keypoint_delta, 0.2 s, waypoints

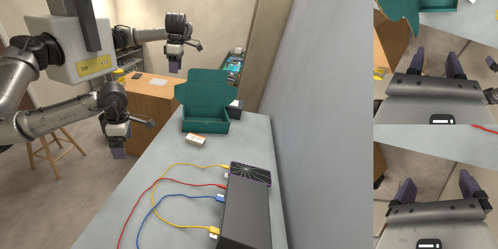R -195 397 442, 0 100 0, 11 0 -99, 94. L -40 238 783, 0 100 0, -20 0 -98, 48. Base. Camera 1336, 3 57 82, 100 -5 0

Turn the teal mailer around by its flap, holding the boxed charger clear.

R548520532479500495520500503 L554483517507500507495500493 B500500500
